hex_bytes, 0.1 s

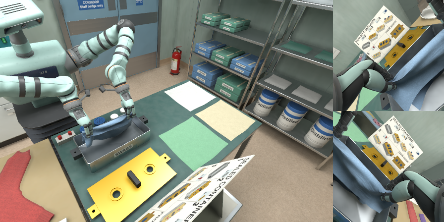R -284 560 492, 5 100 -6, 65 -8 -76, 1, tips 13 29 106, 21 41 105, 3 45 106. L -138 560 608, 5 100 -7, -65 8 76, 1, tips 13 -30 106, 20 -42 105, 3 -44 106. Base. Camera 1517, 4 65 76, 100 -6 0

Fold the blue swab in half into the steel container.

8027E67E5800800800FFF80080080080080080080080080080382B7E3800800800FFF800800800800800800800800800800800800
